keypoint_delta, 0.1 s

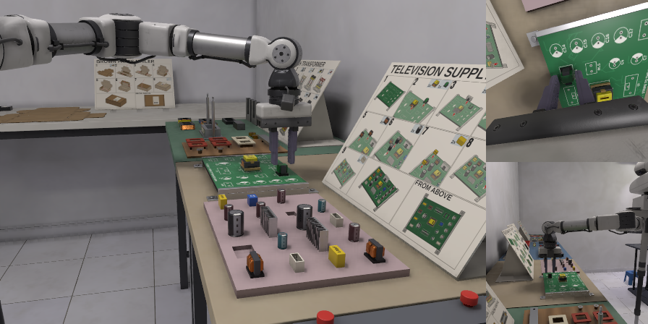R 88 218 873, 1 100 0, -97 1 -22, 28. Base. Camera 279, 0 25 97, 100 0 0

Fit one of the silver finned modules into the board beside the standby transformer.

R502486465500500499500500499 B500500500
